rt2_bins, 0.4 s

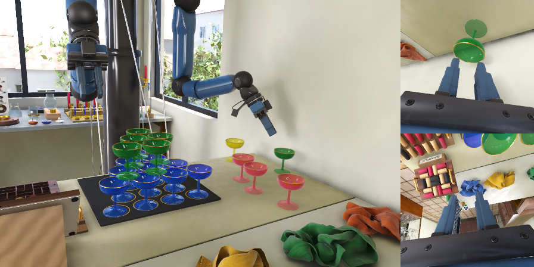R 499 -314 973, 54 -8 -84, 16 99 1, 28. L 489 356 804, 51 28 -81, -64 76 -15, 28. Base. Camera 1281 -541 1070, -79 56 -24, 57 82 4

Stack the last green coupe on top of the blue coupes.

0 128 128 128 128 128 128 179 138 159 119 122 121 163 179 128 128 128
